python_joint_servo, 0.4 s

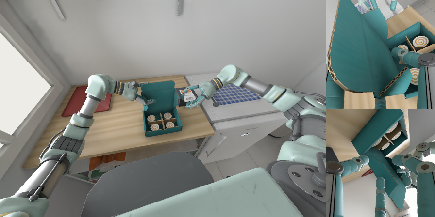R joints 61 67 -62 98 -74 79 72, 468 -252 987, 5 81 -59, -25 58 77, 49, tips 0 -33 147, 28 16 146, -28 16 146. L joints 54 13 -37 88 118 -92 74, 526 -79 1015, -7 -89 -46, -100 8 -1, 44, tips 0 31 146, 26 -15 146, -26 -15 146. Torso joints 366. Base. Head -15 48. Camera 102 -23 1399, 64 -17 -75, -26 -97 0
right.servo_j([1.071, 1.176, -1.086, 1.709, -1.295, 1.373, 1.264])
right.gripper.move(0.049)
right.move_thumb(0.000, -0.033, 0.147)
right.move_index(0.028, 0.016, 0.146)
right.move_middle(-0.028, 0.016, 0.146)
left.servo_j([0.934, 0.235, -0.646, 1.529, 2.052, -1.607, 1.287])
left.gripper.move(0.044)
left.move_thumb(0.000, 0.031, 0.146)
left.move_index(0.026, -0.015, 0.146)
left.move_middle(-0.026, -0.015, 0.146)
torso.move(0.366)
base.move(0.000, 0.000, 0.000)
head.move(-0.261, 0.838)

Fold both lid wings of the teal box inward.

right.servo_j([1.084, 1.072, -1.033, 1.484, -1.211, 1.483, 0.904])
left.servo_j([0.923, 0.261, -0.643, 1.564, 2.056, -1.603, 1.303])
left.gripper.move(0.076)
left.move_thumb(0.000, 0.046, 0.146)
left.move_index(0.039, -0.023, 0.147)
left.move_middle(-0.040, -0.023, 0.147)
